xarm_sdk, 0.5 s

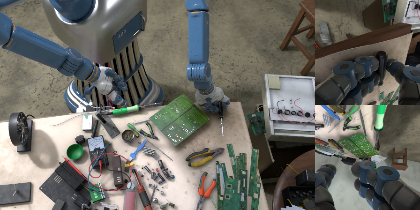R 371 -257 179, 57 41 -71, -71 68 -18, 29, tips 0 -63 116, 15 -12 103, -15 -10 107. L 643 -19 20, 41 12 -90, 72 57 40, 10, tips 0 41 118, 13 7 107, -17 9 108. Camera 826 -655 1196, -27 37 -89, 78 62 2
right.set_servo_cartesian([370.6, -256.6, 179.0, -166.1, 43.0, -124.3])
right.set_gripper_position(216)
right.move_thumb(0.0, -62.8, 116.2)
right.move_index(15.2, -12.2, 102.9)
right.move_middle(-15.2, -9.9, 106.6)
left.set_servo_cartesian([643.5, -19.3, 19.9, 156.1, 8.8, 124.7])
left.set_gripper_position(77)
left.move_thumb(0.0, 40.7, 118.0)
left.move_index(13.2, 6.7, 107.1)
left.move_middle(-16.6, 8.6, 108.0)

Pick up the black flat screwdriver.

right.set_servo_cartesian([370.7, -256.5, 179.1, -166.0, 43.0, -124.3])
right.set_gripper_position(214)
right.move_thumb(0.0, -63.2, 116.5)
right.move_index(15.2, -12.5, 102.6)
right.move_middle(-15.3, -9.7, 105.9)
left.set_servo_cartesian([642.4, -19.0, 8.4, 156.1, 8.8, 124.7])
left.set_gripper_position(0)
left.move_thumb(0.0, 35.2, 117.2)
left.move_index(13.2, 9.1, 104.7)
left.move_middle(-16.6, 11.0, 105.6)
